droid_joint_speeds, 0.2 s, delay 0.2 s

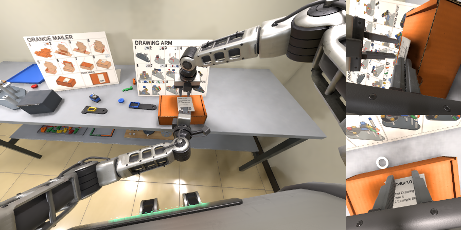R joints 101 22 -123 80 92 -57 65, 556 -133 95, 24 -3 -97, -12 -99 0, 30. L joints 31 5 -81 95 -44 -67 -8, 450 -116 87, 94 -28 -20, -20 3 -98, 0. Torso joints 426. Base. Head -8 52. Camera 115 -10 492, 61 -9 -78, -14 -99 0

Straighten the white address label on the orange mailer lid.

[-0.06, -0.01, -0.01, -0.03, -0.04, 0.04, 0.01, 0.73, 0.00, 0.00, 0.00, -0.01, 0.01, 0.01, 0.00, 1.00, 0.000, 0.000, 0.000, 0.00, 0.00, 0.00]
